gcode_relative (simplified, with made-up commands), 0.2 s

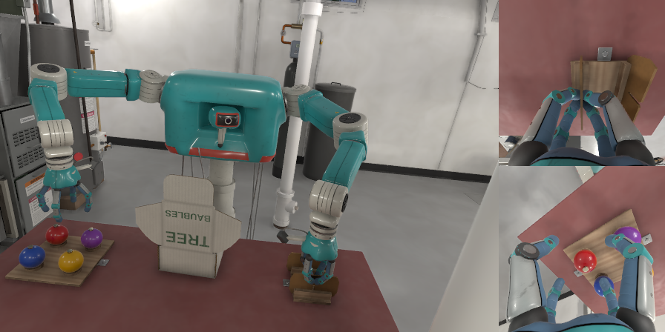R 468 -369 104, -2 -1 -100, 98 20 -2, 88, tips 0 -51 123, 51 0 123, 0 51 123, -51 0 123. L 594 303 61, 0 2 -100, -71 -70 -1, 2, tips 0 7 123, 9 0 123, 0 -8 123, -8 0 122. Base. Camera 1201 130 564, -93 -1 -36, -5 99 9

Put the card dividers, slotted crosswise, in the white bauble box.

T2 G91 G1 X0.1 Y-0.4 Z4.6 A0.0 B0.0 C0.0 S0.0
